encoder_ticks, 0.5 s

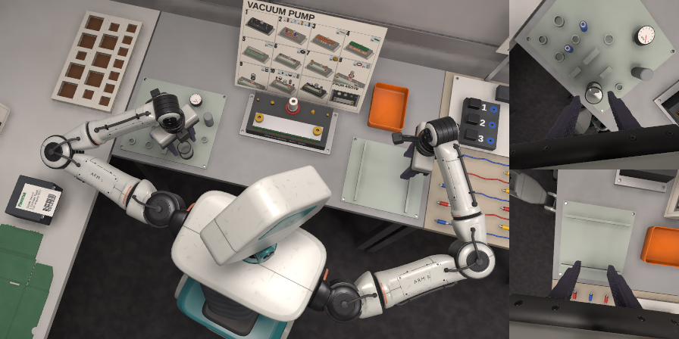R joints 103 49 -86 90 99 -104 120, 490 -277 982, 0 0 -100, 98 22 0, 56. L joints 101 91 -81 139 105 -103 -63, 269 343 937, 0 0 -100, 93 -38 0, 58. Torso joints 294. Base. Camera -69 -76 2267, 26 14 -96, 45 -89 -1
3216,2602,1071,3075,3173,869,3415,56,3195,3084,1122,3625,3238,880,1332,58,294,0,0,2048

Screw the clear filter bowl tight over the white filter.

3216,2602,1071,3075,3173,869,3415,56,3131,3106,1076,3645,3156,953,1317,58,294,0,0,2048
